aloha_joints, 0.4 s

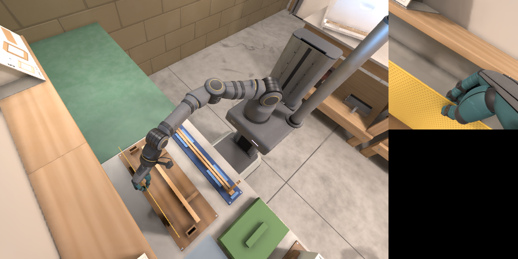R joints 39 83 84 54 -76 44 20, 713 -24 151, 8 31 -95, 100 -3 8, 0, tips 13 34 104, 19 45 105, 6 45 105. Torso joints 577. Base. Camera 700 190 892, -36 -35 -87, -77 63 6
[0.683, 1.452, 1.458, 0.948, -1.331, 0.769, 0.345, 0.00, 0.013, 0.034, 0.104, 0.019, 0.045, 0.105, 0.006, 0.045, 0.105, 0.577, 0.000, 0.000, 0.000]

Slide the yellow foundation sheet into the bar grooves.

[0.881, 1.305, 1.530, 1.244, -1.329, 0.826, 0.481, 0.00, 0.015, 0.049, 0.098, 0.019, 0.039, 0.102, 0.005, 0.037, 0.101, 0.577, 0.000, 0.000, 0.000]
